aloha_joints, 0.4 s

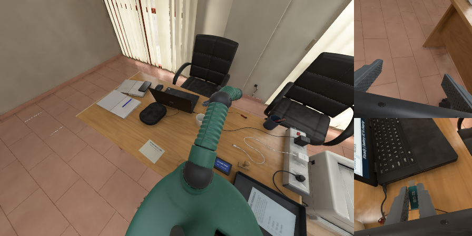R joints 78 64 -25 63 71 78 57, 237 -760 74, 70 2 -71, 2 -100 0, 17. L joints 73 28 -3 106 49 75 58, 332 499 193, 63 -42 -66, -42 -89 17, 110. Torso joints 543. Base. Head -58 53. Camera 70 -65 772, 32 -51 -80, -85 -53 0
[1.274, 0.483, -0.049, 1.842, 0.850, 1.310, 1.010, 1.00, 1.363, 1.126, -0.436, 1.091, 1.233, 1.353, 0.997, 0.15, 0.543, 0.000, 0.000, 0.000, -1.013, 0.919]

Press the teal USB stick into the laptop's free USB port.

[1.274, 0.483, -0.050, 1.842, 0.851, 1.308, 1.010, 1.00, 1.417, 1.317, -0.411, 0.795, 1.197, 1.432, 1.023, 0.00, 0.543, 0.000, 0.000, 0.000, -1.013, 0.919]
